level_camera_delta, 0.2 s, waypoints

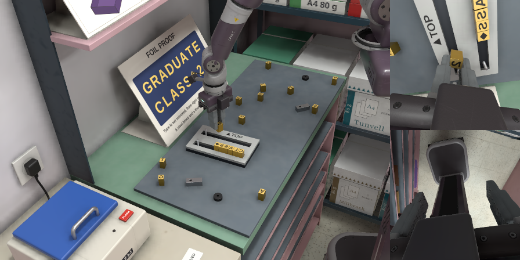R 751 630 1215, 0 100 0, 99 0 -12, 94. L 12 834 1101, 1 100 1, -79 1 -61, 17. Base. Camera 1783, -4 61 79, 100 7 0

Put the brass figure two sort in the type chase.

R500500500 L478504464498461501483 B500500499
